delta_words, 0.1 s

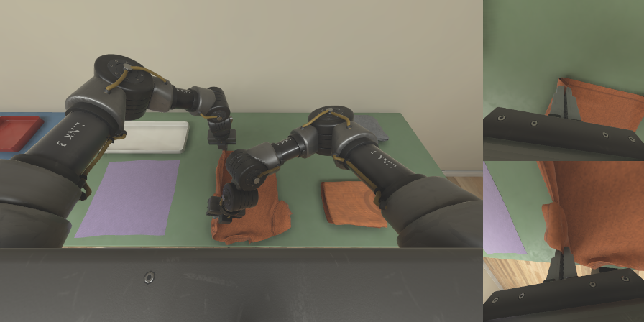R -84 618 170, -39 92 0, 92 39 0, 3. L -78 636 482, 0 98 20, 100 0 1, 3. Base. Head 0 57. Camera 697, 0 84 54, 100 0 0

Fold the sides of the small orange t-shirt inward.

R right 27 down 9 near 1 tipleft 3 close 3 L right 19 down 6 near 1 tipaway 4 ccw 1 tipleft 4 close 3 B500500500 E499500
